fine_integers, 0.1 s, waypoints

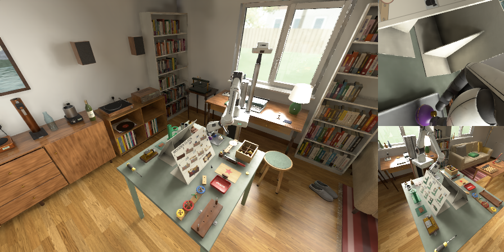R 483 -141 70, -36 -18 -91, 38 -93 4, 4, tips 21 49 177, 22 85 179, 9 62 105, -14 57 94, -30 56 85. Base. Camera 1767 191 1064, -76 -34 -56, -40 92 -1
48339,-14110,7012,29134,5604,-6021,382,2104,4858,17695,2210,8503,17869,897,6237,10506,-1372,5690,9383,-3044,5572,8484,0,0,0

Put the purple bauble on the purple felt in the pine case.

48344,-14084,6409,29166,5518,-6049,411,2099,4867,17694,2197,8505,17866,893,6239,10518,-1376,5784,9378,-3023,5572,8499,-1,-11,4
